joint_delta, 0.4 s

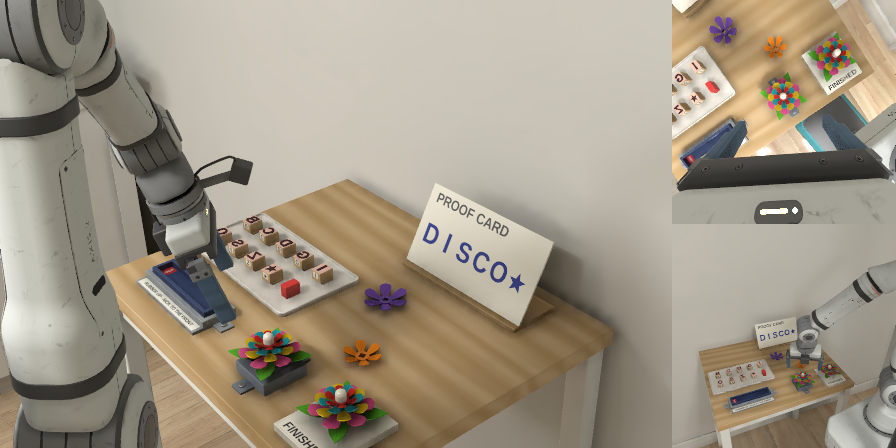R joints -43 0 137 -27 43 99, 349 177 151, 25 -18 -95, -59 -81 0, 110. Torso joints 414. Base. Camera -207 -665 810, 58 65 -50, 73 -68 -4

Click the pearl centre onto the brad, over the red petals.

done
